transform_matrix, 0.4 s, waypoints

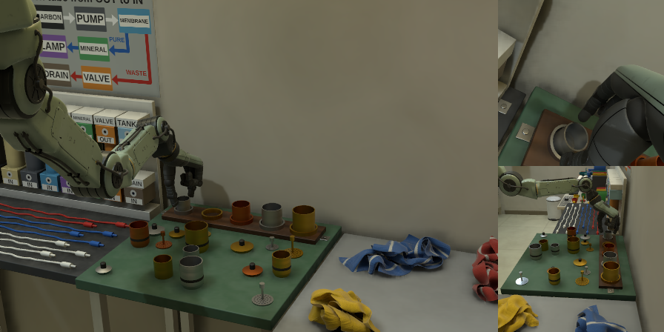R 775 312 62, 0 0 -100, 100 9 0, 32, tips 20 20 149, 20 90 150, 8 53 79, -13 51 70. Base. Camera -595 -1107 895, 71 61 -36, 64 -77 -4
matrix: -0.088 0.996 0.000 0.775 0.996 0.088 -0.003 0.312 -0.003 -0.001 -1.000 0.062; gripper: 0.032; thumb: 0.020 0.020 0.149; index: 0.020 0.090 0.150; middle: 0.008 0.053 0.079; ring: -0.013 0.051 0.070
base: 0.000 0.000 0.000

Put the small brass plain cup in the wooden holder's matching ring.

matrix: -0.103 0.995 0.003 0.739 0.995 0.103 -0.002 0.287 -0.003 0.002 -1.000 0.090; gripper: 0.042; thumb: 0.020 0.014 0.149; index: 0.020 0.098 0.150; middle: 0.008 0.053 0.089; ring: -0.013 0.048 0.080
